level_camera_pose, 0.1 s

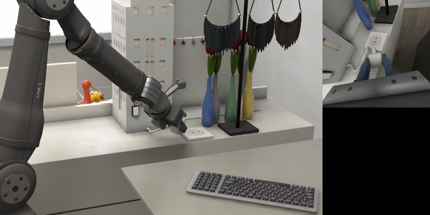R 58 582 1502, 41 67 62, 79 9 -61, 35. Camera 642, 1 33 94, 100 -2 0
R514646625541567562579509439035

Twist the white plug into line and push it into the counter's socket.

R517646626532569565588505452025
